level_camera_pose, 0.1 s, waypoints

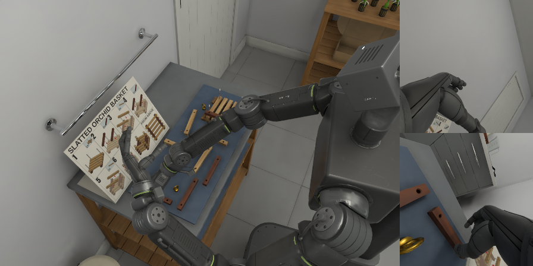R -179 1138 583, -40 90 17, -45 -4 -89, 24, tips 13 14 104, 13 64 105, 5 36 62, -9 34 55, -18 33 50. L -142 684 500, 37 -15 92, 90 30 -31, 81, tips 13 10 103, 18 -89 104, 3 -89 105, -11 -90 102, -24 -88 86. Base. Camera 1195, 0 80 60, 100 0 0
R455785396460590517455496411024t500500500i500500500m500500500r500500500l500500500 L465671375537485592590530469081t500500500i500500500m500500500r500500500l500500500 B500500500

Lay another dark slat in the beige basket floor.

R456789396461590518454497411017t500505500i500495500m500500499r500500499l501500499
